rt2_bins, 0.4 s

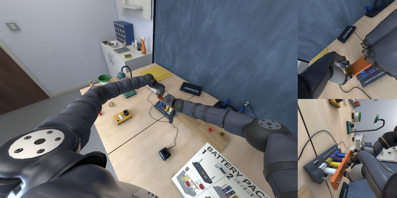R 646 145 115, 67 -8 -74, 12 99 0, 1, tips 14 36 124, 16 60 125, 6 44 74, -10 40 66, -21 39 59. L 687 247 115, 0 0 -100, -93 37 0, 13, tips 18 -33 124, 23 -62 125, 4 -60 125, -11 -43 56, -22 -42 51. Base. Head 29 46. Camera 119 39 686, 61 33 -71, 48 -88 0

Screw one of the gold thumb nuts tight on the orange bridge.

0 128 128 128 128 128 128 243 128 128 128 128 128 128 128 128 128 128 128 128 128 128 128 128 128 128 128 128 128 217 135 151 138 130 113 133 128 116 134 128 128 128 128 128 128 128 128 128 128 128
